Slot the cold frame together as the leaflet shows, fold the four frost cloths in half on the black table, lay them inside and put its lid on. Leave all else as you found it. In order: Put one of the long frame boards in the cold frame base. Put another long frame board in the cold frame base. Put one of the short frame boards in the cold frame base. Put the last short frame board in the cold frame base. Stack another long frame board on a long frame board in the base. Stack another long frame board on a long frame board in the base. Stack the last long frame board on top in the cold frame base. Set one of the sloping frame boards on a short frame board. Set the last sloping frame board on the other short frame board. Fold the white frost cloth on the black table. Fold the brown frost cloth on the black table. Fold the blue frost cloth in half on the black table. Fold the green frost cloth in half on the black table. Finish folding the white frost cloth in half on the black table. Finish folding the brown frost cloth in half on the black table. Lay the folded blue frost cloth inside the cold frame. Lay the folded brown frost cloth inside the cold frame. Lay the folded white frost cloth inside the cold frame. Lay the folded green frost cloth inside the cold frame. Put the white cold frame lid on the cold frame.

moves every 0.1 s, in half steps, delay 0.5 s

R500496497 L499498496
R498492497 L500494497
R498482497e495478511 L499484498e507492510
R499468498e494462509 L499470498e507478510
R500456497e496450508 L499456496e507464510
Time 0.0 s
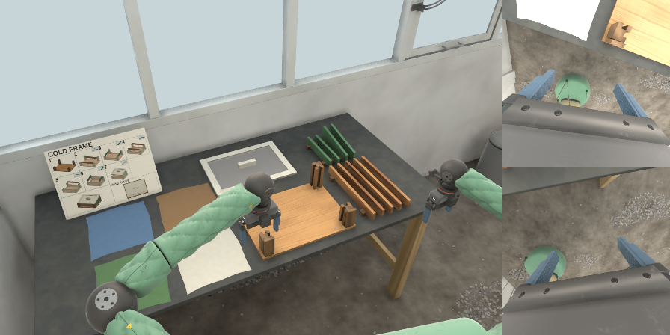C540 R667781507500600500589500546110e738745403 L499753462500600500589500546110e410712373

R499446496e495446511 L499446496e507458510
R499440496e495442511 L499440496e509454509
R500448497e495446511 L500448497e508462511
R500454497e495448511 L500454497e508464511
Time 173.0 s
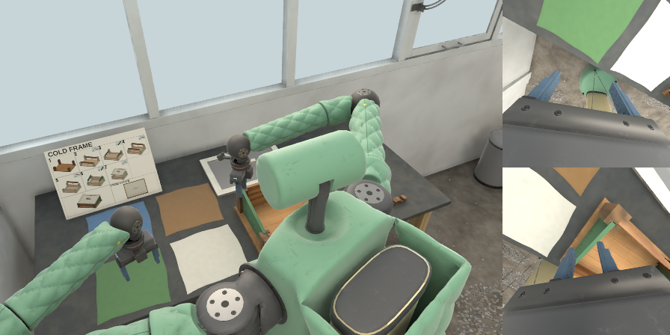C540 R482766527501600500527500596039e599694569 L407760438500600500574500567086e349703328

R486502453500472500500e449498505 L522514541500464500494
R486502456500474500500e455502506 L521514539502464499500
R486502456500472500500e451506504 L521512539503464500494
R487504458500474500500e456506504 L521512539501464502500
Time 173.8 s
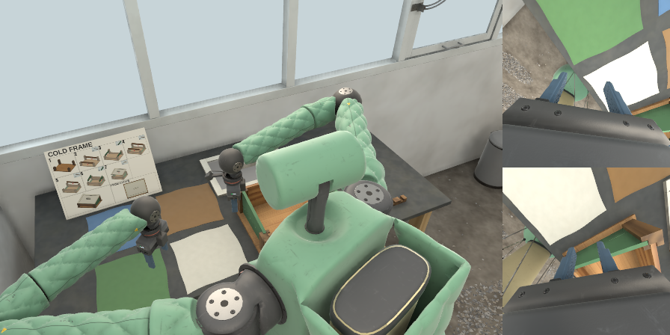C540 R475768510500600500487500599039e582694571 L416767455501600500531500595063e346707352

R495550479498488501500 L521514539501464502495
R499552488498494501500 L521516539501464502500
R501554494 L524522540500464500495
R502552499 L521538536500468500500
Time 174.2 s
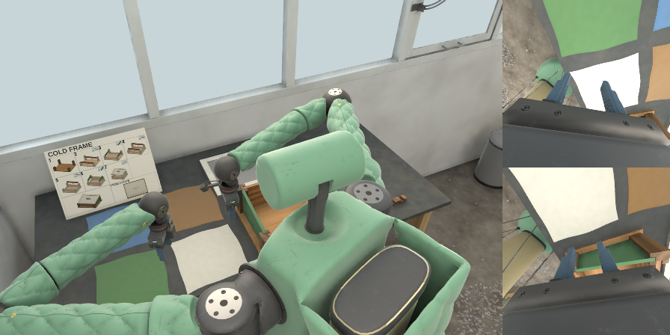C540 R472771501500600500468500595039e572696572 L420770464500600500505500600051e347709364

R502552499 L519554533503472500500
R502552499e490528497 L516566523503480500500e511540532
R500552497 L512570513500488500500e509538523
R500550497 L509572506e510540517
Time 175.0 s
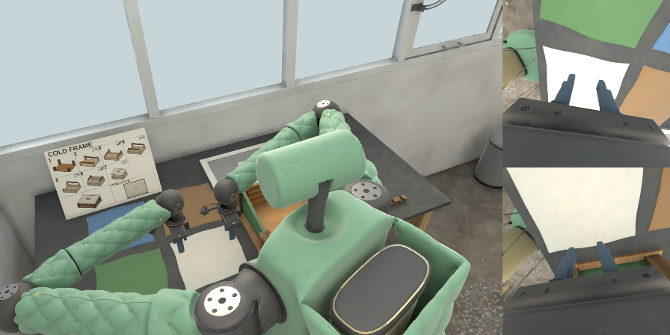C540 R471793498500600500461500592039e568708571 L428786479500600500462500592041e350721381

R500520497 L503532500
R500508497 L502514499
hold
hold
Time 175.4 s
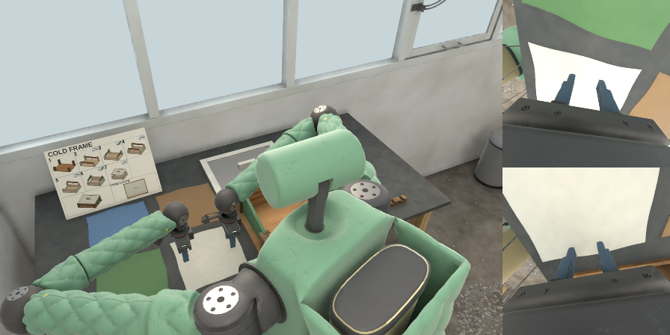C540 R471804497500600499461501592039e567714571 L429801480500600499461501592041e352729382

hold
hold
hold
R499498498 L499498498
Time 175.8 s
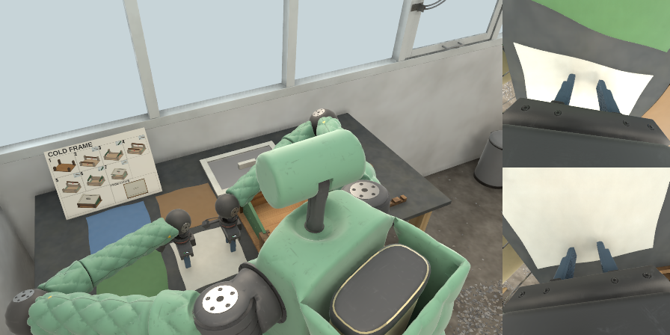C540 R471808497500600500461500592039e566716571 L429808480500600500461500592041e353731382

R498498497
hold
L500496497
hold
L500498497
R502502499 L502504499
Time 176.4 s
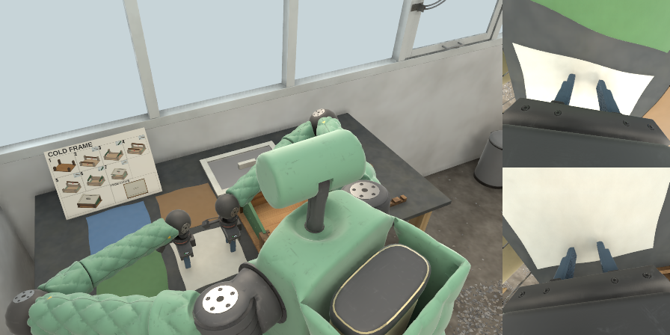C540 R470808497500600500461500592039e566716571 L429808480500600500461500592041e353731382

R502506499 L502508499
R502510499 L502510499
R502510499 L502510499
R500510497 L502510499
R500508497 L500508497
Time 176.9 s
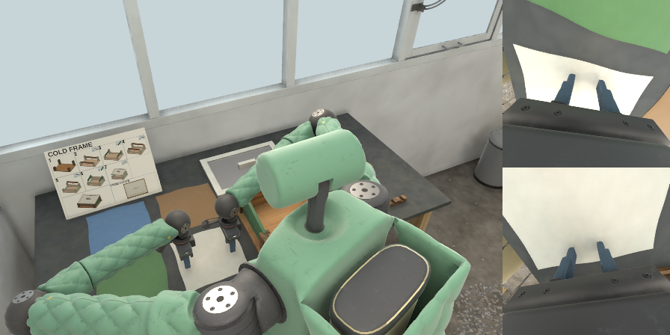C540 R470808497500600500461500592039e566716571 L429808480500600500461500592041e353731382

R500506497
R502502499 L500502497500500500497
L500502497500500500496
L500502497500500500508
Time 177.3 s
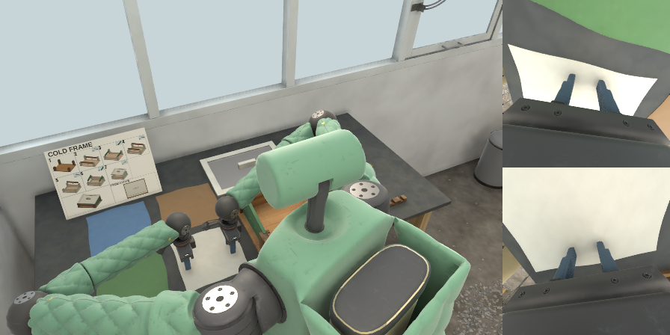C540 R470810497500600500461500592039e566718570 L429811480500600500461500592041e353732382

hold
hold
hold
hold
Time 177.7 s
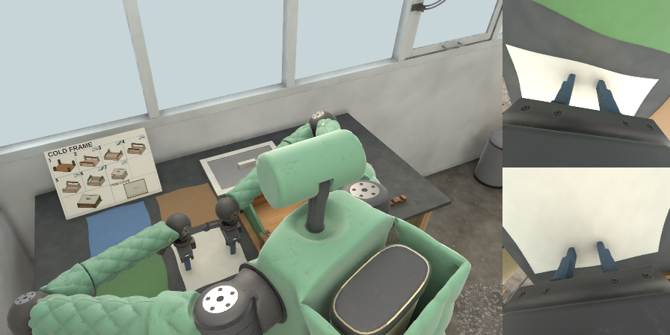C540 R470811497500600500461500592039e565718570 L429811480500600500461500592039e353732382

R502500499500500500490 L500502497500500500491
R502500499500500500490
R502500499500500500490
R502500499500500500503
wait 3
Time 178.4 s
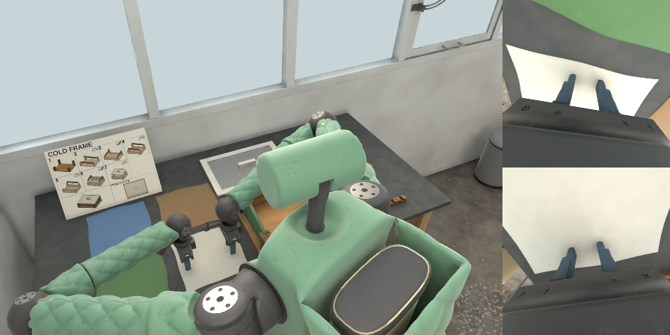C540 R470811497500600500461500592030e566718570 L429811480500600500461500592039e353733382

hold
R500500497502500499490 L502502499500500500493
R500500497502500499490
R502500499500500500490
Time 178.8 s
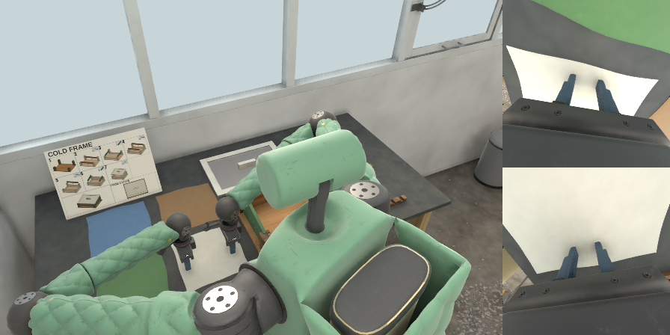C540 R470811497500600500461500592033e566718570 L429811480500600500461500592031e353733382

hold
R502500499500500500494 L500502497500500500492
hold
hold
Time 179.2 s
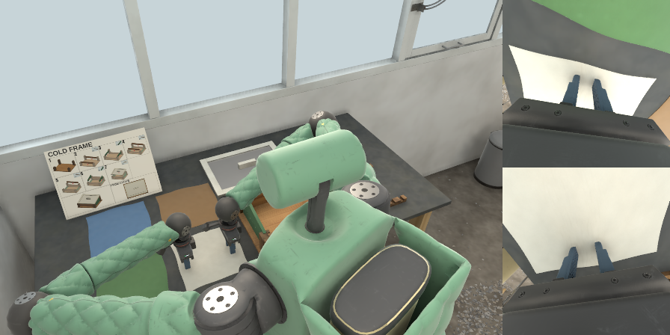C540 R470811497500600500461500592025e565718570 L429811480500600500461500592025e353733382

hold
R502500499500500500492 L500502497500500500493
hold
hold
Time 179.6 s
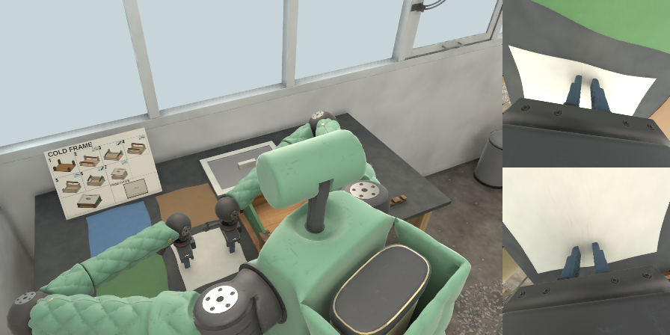C540 R470811497500600500461500592019e565718570 L429811480500600500461500592018e353732382

hold
R502500499500500500497 L502502499500500500495
R502500499500500500497
L502502496500500500503
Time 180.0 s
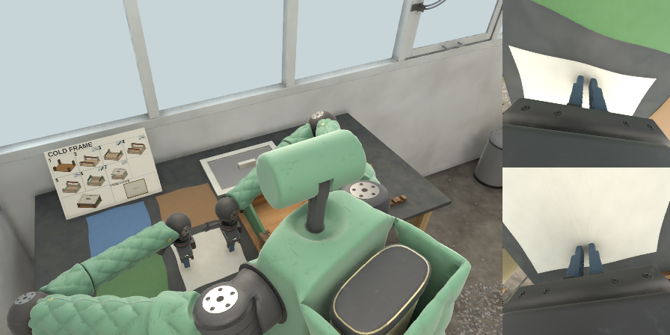C540 R470811497500600500461500592011e565718570 L429811480500600500461500592012e353732382

hold
R500500497500500500495 L500502497500500500495
hold
hold
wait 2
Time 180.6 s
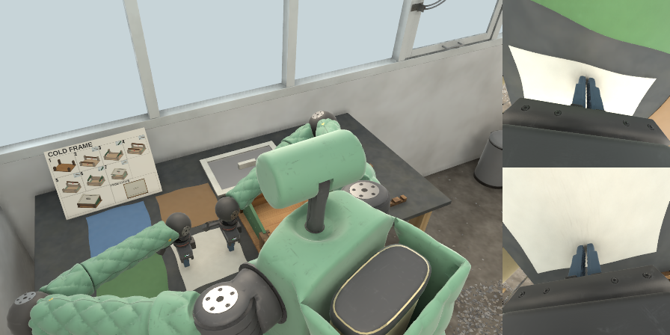C540 R470811497500600500461500592006e566718570 L429811480500600500461500592005e353733382

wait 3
R502494499 L502496499
R502490499500500500530 L502490499500500500530
R500488500 L502490499
R500490497500500500540 L502490499500500500540
R500494497500500500537 L502494499500500500539
hold
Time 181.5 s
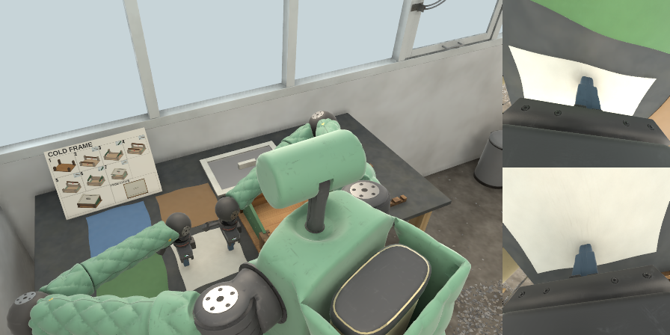C540 R470811497500600500461500592000e565718570 L429811480500600500461500592000e353732382

hold
R502498499500500500535 L500498497500500500535
hold
hold
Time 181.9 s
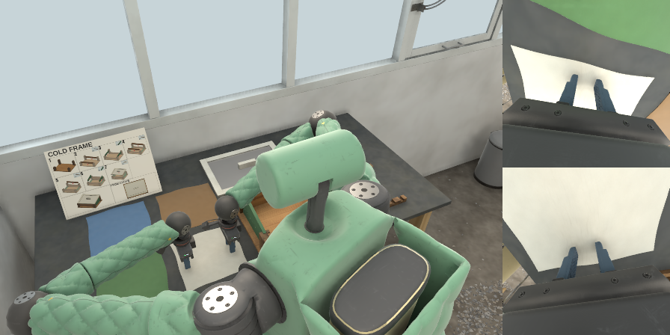C540 R470809497500600500461500592051e566717570 L429809480500600500461500592049e353732382

hold
hold
hold
R500500497 L502500499
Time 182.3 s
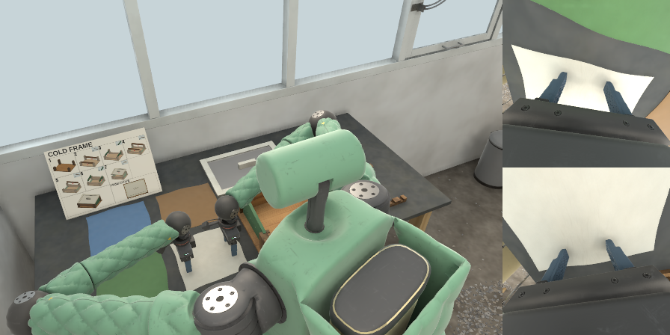C540 R470809497500600500461501592091e566717570 L429809480500600500461500592091e353732382

R500502497
R502502499 L502502499
R502504499 L500504500
R502504499 L502506499
R500504497 L500504497
R500502497 L500502497
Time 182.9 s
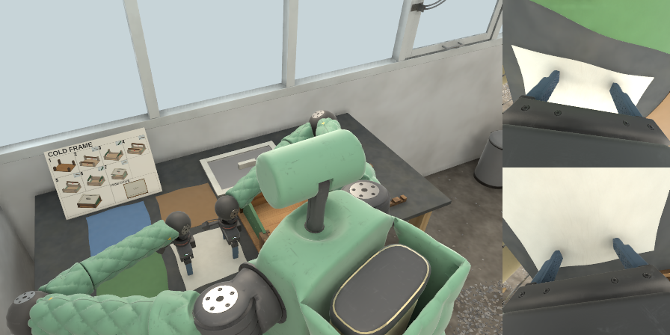C540 R470810497500600500461501592095e566717570 L429810480500600500461500592095e353732382

R502502499
hold
hold
R502502499500500500490 L500502497500500500490
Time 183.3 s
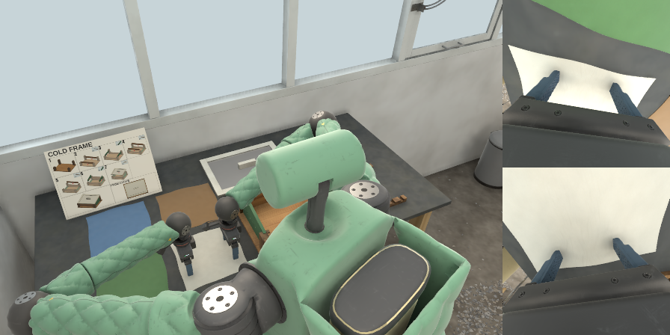C540 R470811497500600500461501592095e566718570 L429811480500600500461500592095e353733382

R502502499500500500490 L500502497500500500490
R502502499500500500490 L500502497500500500490
hold
R500502497500500500490 L502502499500500500490
R500502497500500500490 L502502499500500500490
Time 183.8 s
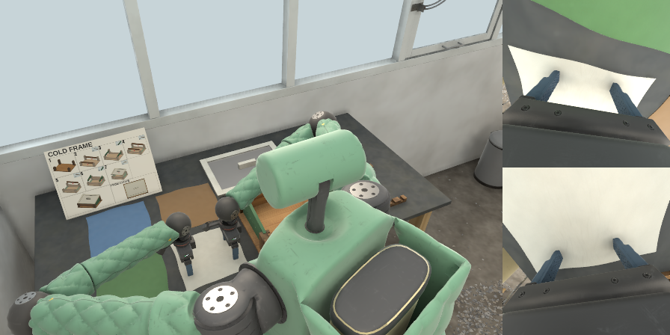C540 R470811497500600500461500592095e566718570 L429811480500600500461500592095e353733382

R502502499500500500490
L500502497500500500503
hold
hold
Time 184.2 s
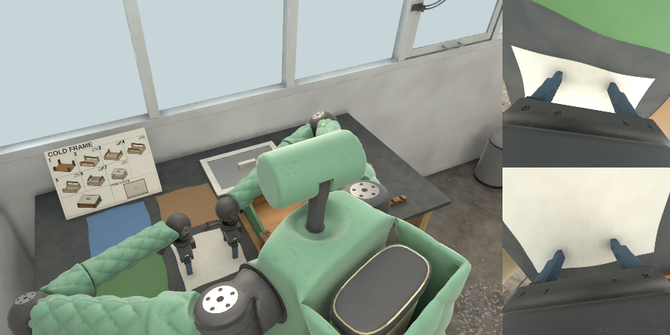C540 R470811497500600500461500592086e566718570 L429811480500600500461500592078e353733382

R500502497500500500490 L502502499500500500490
R502502499500500500490 L502502499500500500490
R502502499500500500503
L502502496
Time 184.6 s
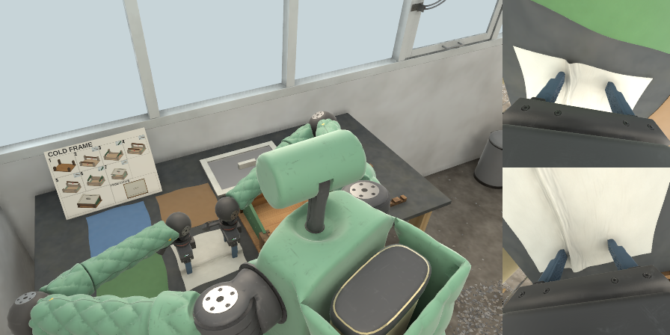C540 R470811497500600500461500592077e566718570 L429811480500600500461500592078e353733382

R500502497500500500490 L502502496500500500490
R500502497500500500490 L500502497500500500490
L500504497502500499503
R502502499
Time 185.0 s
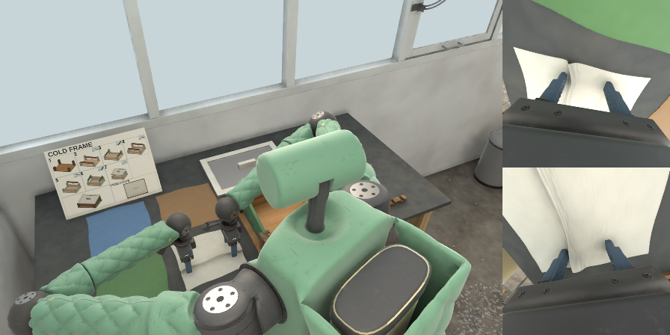C540 R470811497500600500461500592070e566718570 L429811480500600500461500592069e353733382

R502502499500500500490 L500504497500500500492
R502502499500500500490
R502502499500500500490 L500504497500500500490
R502502499500500500495
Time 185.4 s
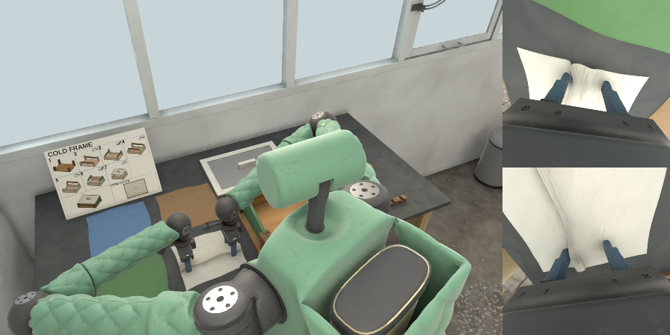C540 R470811497500600500461500592061e565718570 L429811480500600500461500592060e353733382

hold
hold
hold
hold
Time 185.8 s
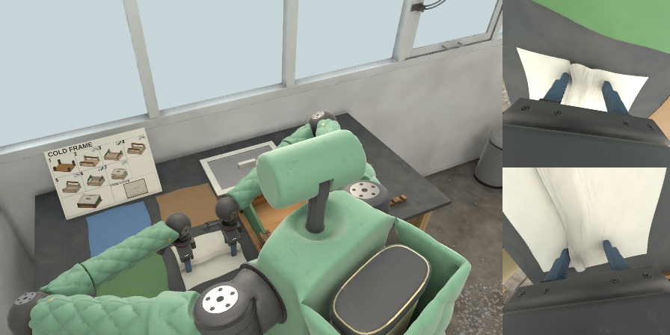C540 R470811497500600500461500592053e566718570 L429811480500600500461500592054e353733382

R502502499500500500490 L502504499500500500490
hold
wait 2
R500502497500500500490 L502504496500500500490
L502504496500500500490
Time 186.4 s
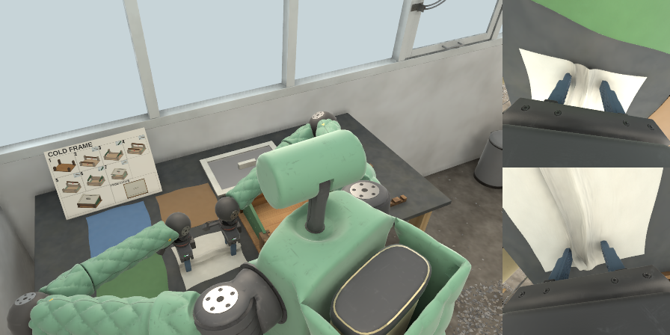C540 R470811497500600500461500592053e566718570 L429811480500600500461500592051e353733382

R502502499500500500496 L500504497500500500495
hold
hold
hold
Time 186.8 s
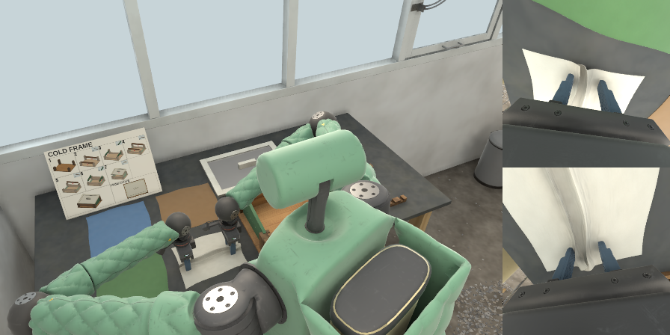C540 R470811497500600500461500592035e566718570 L429811480500600500461500592036e353733382

R502502499500500500490 L500504497500500500490
hold
R500502497500500500497 L500504497500500500496
hold
R502502499500500500490 L500504497500500500490
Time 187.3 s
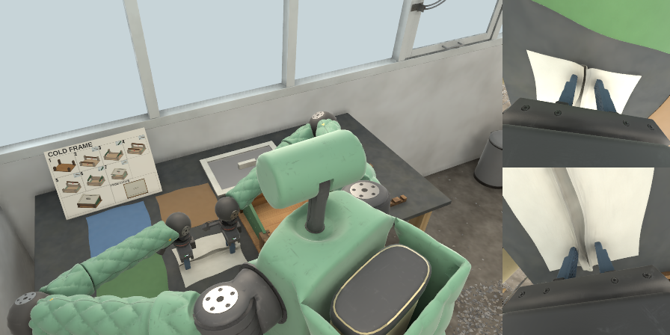C540 R470811497500600500461500592032e566718570 L429811480500600500461500592033e353733382

R502502499500500500490
R502502499500500500495 L502504499500500500495
hold
R502502499500500500493 L500504497500500500494
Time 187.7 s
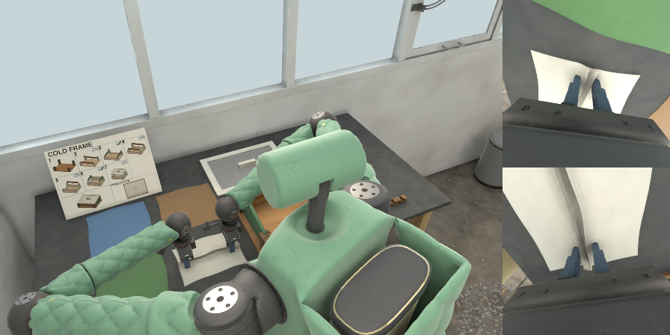C540 R470811497500600500461500592022e566718570 L429811480500600500461500592022e353733382

R502502499500500500493 L500504497500500500494
R502502499500500500494
R502504499500500500494
R502504499502500499494
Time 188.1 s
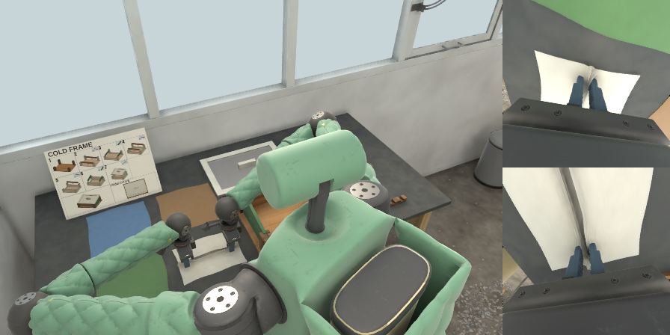C540 R470811497500600500461500592013e566718570 L429811480500600500461500592011e353733382

L500504497500500500490
R502504499500500500500
hold
hold
hold
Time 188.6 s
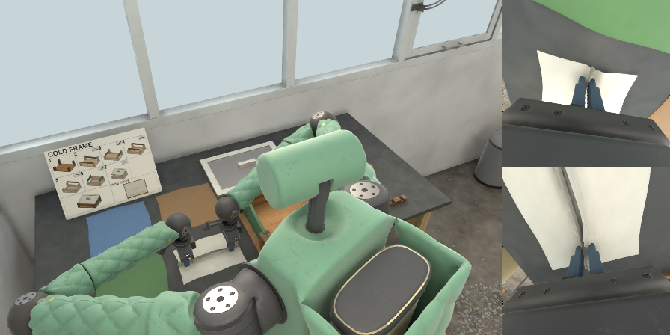C540 R470811497500600500461500592010e566718570 L429811480500600500461500592006e353733382

hold
hold
hold
hold
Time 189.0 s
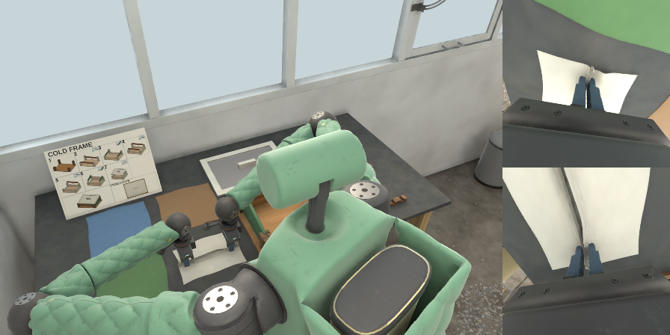C540 R470811497500600500460500592010e566718570 L429811480500600500460500592005e353733382

R500496500 L500496500
R500486503 L498486501
R500478503 L497478502
R500472503e497480502 L498472501
R499468506 L498466504
R499468506 L498468504
R500472503 L498472504
R500478503 L498480504
L498488501
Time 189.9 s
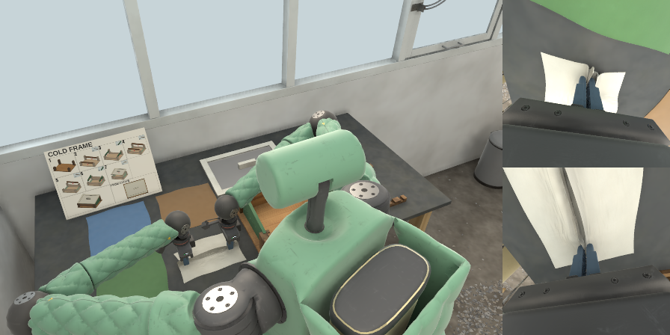C540 R470808498500600500461500592004e566716571 L428808481500600500461500592003e353731382

hold
R500498497
hold
R502496499 L499496498
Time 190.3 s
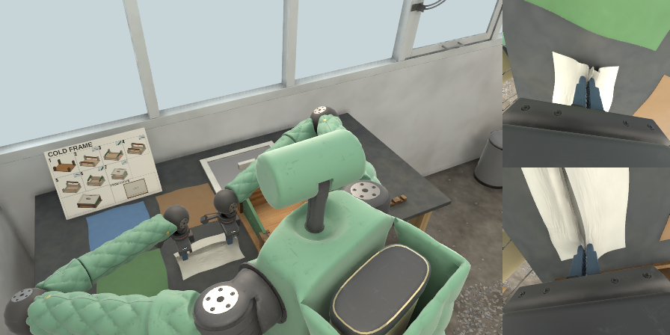C540 R469802499500600500461500592004e567712571 L428802482500600500461500592003e352729383

R502488499 L500488500
R501476502 L500476503
R500466503 L500466503
R500460503 L500460503e497478510
R499456506 L498456504
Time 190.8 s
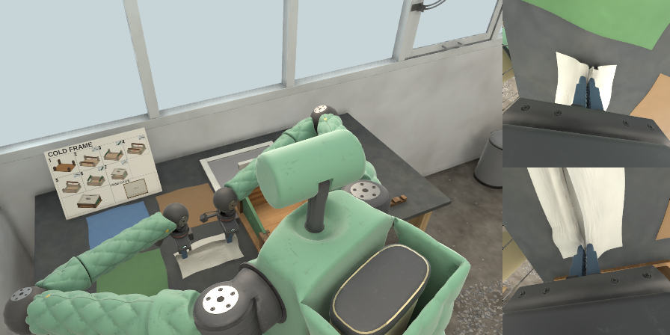C540 R469801500500600500461500592004e567712571 L428802482500600500461500592003e352728383

R499458506 L498456504
R497458510 L497458507
R497460512e500474500 L495460511
R492464520 L491464519
